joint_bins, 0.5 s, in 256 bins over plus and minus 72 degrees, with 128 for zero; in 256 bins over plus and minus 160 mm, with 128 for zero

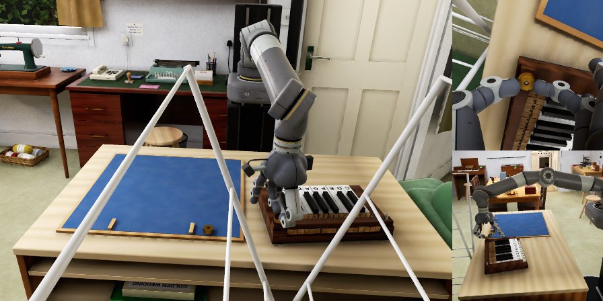R joints 4 71 24 38 -49 88 147, 823 47 69, 1 0 -100, -95 -31 -1, 16, tips 0 -22 158, 30 95 176, 0 17 161, -30 100 174. Torso joints 787. Base. Camera 1553 -67 570, -91 -2 -42, -4 100 3

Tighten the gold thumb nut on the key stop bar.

127 129 127 125 127 131 127 34 128 118 131 128 128 128 128 142 135 128 128 128 128 128 128 128
